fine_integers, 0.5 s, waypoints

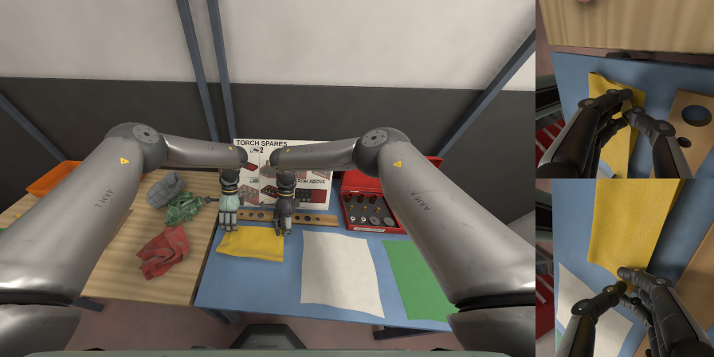R 481 -61 32, -49 2 -87, 84 28 -47, 0, tips 0 -6 144, 23 -1 145, 0 9 150, -23 -4 145. L 497 148 33, -49 4 -87, 87 -7 -50, 0, tips 0 5 145, 23 2 144, 0 -9 149, -23 1 144. Base. Head 0 45. Camera 138 0 671, 70 0 -71, 0 -100 0
48103,-6131,3241,-16141,-21484,4003,0,0,-598,14397,2303,-98,14459,0,944,14982,-2303,-361,14455,49733,14786,3295,-19979,-18442,4890,0,0,514,14539,2303,176,14422,0,-891,14907,-2303,142,14440,0,0,0,2,7855

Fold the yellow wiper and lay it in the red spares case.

49465,-6243,3311,-16294,-21761,3618,0,0,129,13986,2303,-31,14464,0,-376,14442,-2303,-363,14489,51210,14794,3383,-20091,-18753,4486,0,0,-599,13948,2303,261,14385,0,451,14363,-2303,234,14377,1,2,-4,2,7852
